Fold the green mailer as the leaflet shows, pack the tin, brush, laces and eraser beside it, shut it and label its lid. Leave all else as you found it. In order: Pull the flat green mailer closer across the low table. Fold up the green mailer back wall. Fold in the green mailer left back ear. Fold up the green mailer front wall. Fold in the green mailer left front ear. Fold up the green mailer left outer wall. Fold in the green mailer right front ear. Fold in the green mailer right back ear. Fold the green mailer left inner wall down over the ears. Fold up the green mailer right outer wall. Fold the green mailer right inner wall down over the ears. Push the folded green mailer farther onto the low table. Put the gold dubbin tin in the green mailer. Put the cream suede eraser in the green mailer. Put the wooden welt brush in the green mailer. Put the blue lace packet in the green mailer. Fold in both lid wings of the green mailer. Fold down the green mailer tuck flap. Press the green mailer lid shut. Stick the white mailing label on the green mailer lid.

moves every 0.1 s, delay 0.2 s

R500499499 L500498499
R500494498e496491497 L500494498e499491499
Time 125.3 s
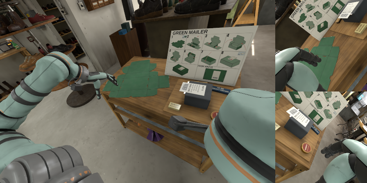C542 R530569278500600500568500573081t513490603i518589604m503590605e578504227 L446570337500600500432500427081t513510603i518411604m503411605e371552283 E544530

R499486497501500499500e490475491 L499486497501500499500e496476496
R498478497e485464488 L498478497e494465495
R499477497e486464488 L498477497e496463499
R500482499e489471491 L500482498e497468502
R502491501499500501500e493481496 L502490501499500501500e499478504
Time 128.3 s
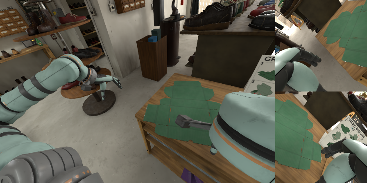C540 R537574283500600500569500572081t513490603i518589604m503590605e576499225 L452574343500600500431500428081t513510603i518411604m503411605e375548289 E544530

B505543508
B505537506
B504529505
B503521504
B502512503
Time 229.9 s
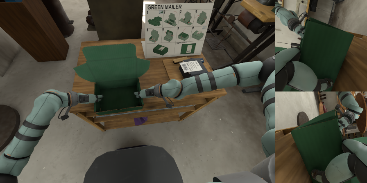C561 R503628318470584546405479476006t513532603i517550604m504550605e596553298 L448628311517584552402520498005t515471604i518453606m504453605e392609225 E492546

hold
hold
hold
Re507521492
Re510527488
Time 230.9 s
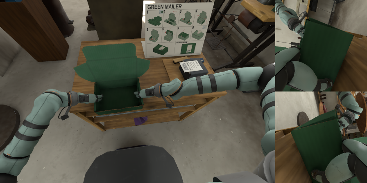C561 R503628318470584545405479476006t513532603i517550604m504550605e600559294 L448628311517585550402521497005t515471605i519453606m503453605e392608225 E492546

Re508531483
Re508533482
Re507536479
Re506539476
Re504544472
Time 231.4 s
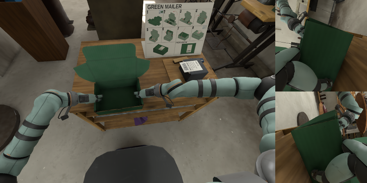C561 R503628317470584545405479476006t513532603i517550604m504550605e603569288 L448628311517585550402521497005t515471605i519454606m503453605e392608225 E492546

R501512502e500549467
Re497546467
Re496530478
hold
hold
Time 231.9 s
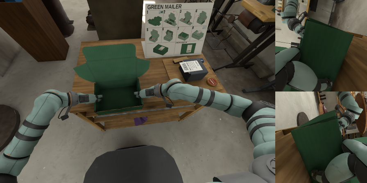C561 R503628318470584546405479476006t513532603i517550604m504550605e603587276 L448628311517585550402521497005t515471605i519453606m503453605e392608225 E492546

R501505503 L500505501
R501500504t502512495i500492497m500495498 L500499502t500481493i498512495m500505498
R500499510t503521490i500485494m500491496 L499498509506502500500t502472487i498519491m500509496
R499499517t502523489i500484493m500490496 L498499517t501471485i498520490m501509495
R498500521502500501500 L497500522m501509495
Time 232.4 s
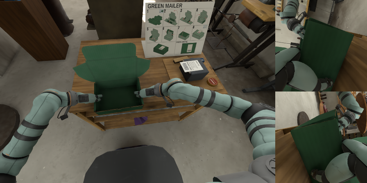C561 R503627318470583547405480475005t514533603i518549604m504550605e604586275 L448627311516584552402520498004t515470604i517453605m503453605e392607225 E492546

R497501524 L496500525503502499500
R497502525t502522488m500491495 L496501526
R497502525500500501500 L496501526
R497502525 L496501526503502499500e510500520
R497502524501501501500 L496501525e511500520
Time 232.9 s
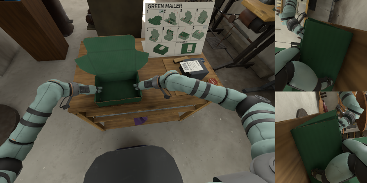C561 R502627331470583547405480476004t514533603i520549604m503550605e599584282 L447627324516584552402519499003t516470604i518454605m504453605e393606237 E492546

R498502522 L496501523e510499519
R498502519t501517493i497488495m501493497 L497501520t499478490i499515493m500507496
R499502512t500506498i499496499m500497499 L498501512503502499500t499492498i500505498m500502499
Rt500499500i501500500m500501500 Lt500501500i499499500m500499500
Rt500499500i501501500 L499501500
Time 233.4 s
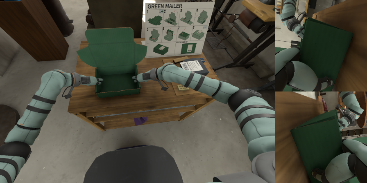C561 R500627341471583548405480477005t514532603i520549604m504550605e594583287 L445627335517584552402519501004t517471604i519454606m504453605e396604246 E492546

Rt499499500i500501500m500502500 Lt499501500i499498500m500498500
Rt499499500i500501500 L499501499t499501500i500498500m500497500
Rm500501499 Lt498504500i500494500m500495500
Ri500500499 Lt496504499i500495499
Lt496502500i500495499m500497500
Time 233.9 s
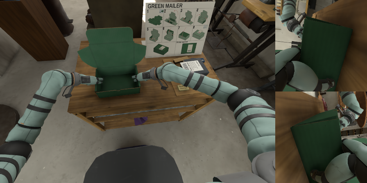C561 R500627341471583548405480477010t514530603i521552605m503553605e594583286 L445627335517583553402519501012t517474605i518449606m504449605e397604245 E492546

Lt497500500
R500499499t500496500i500503500m500504500 L500500499t499502500i500495500m500496500
R500496499498500500500t499493501i499506501 L500496499498500500500i500496500
R500490499496500498500i499506501 L500490499495499500500t499503500i500496500m500496500
R500481499493501496500t499494501i497506501m500502501 L500483499492498501500i500498500
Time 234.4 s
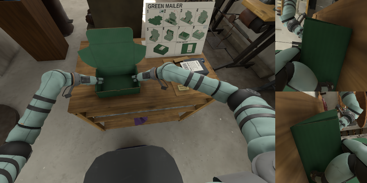C561 R500627341471583547405480477016t514527603i521555604m503556605e594583287 L445627335517583553402519501022t513477604i518441605m504444605e396604246 E492546

R499473499491502495500t500495501m500503501 L501476499490496503500t500503500m500497500
R498465500489503493500i499500500 L501470498488495505500t500502500i500501500m500498500
R499461500487504491500t500496500i499500500m500503500 L500467497486495505500t500504500i500499500m500497500
R510464498487504492500t500496500i500501500m500503500 L495467492486494503500t500503500
R524472496489503493500t500497500 L489468486488494501500t500503500i500498500m500497500
